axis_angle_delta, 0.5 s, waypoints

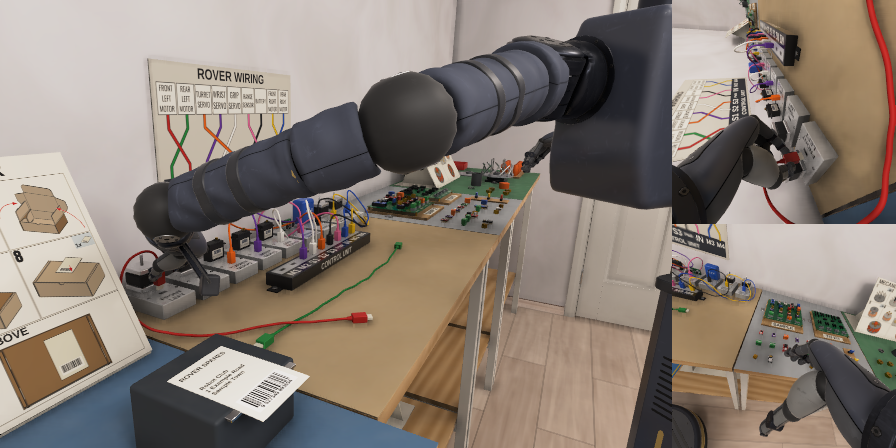R 466 -274 174, -13 31 -94, 92 39 0, 96, tips 15 -12 123, 21 106 124, 4 106 125, -13 107 122, -28 104 102. L 306 740 66, 59 48 -66, -63 77 0, 4, tips 16 -33 124, 16 -60 125, 6 -44 65, -10 -42 58, -22 -41 53. Base. Camera -440 760 335, 88 -39 -25, -40 -92 2

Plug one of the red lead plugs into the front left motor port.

right position: 0.0 0.0 0.0; ring: 0.0 0.0 0.0
left position: 0.3 -0.3 -0.6; rotation: -0.71 -0.56 -0.43 1.2; gripper: 0.0; thumb: 0.0 -0.6 -0.2; index: 0.1 0.6 -0.2; middle: 0.0 0.0 0.0; ring: 0.0 0.0 -0.1; little: 0.1 0.0 -0.1
base: 0.0 0.0 0.0
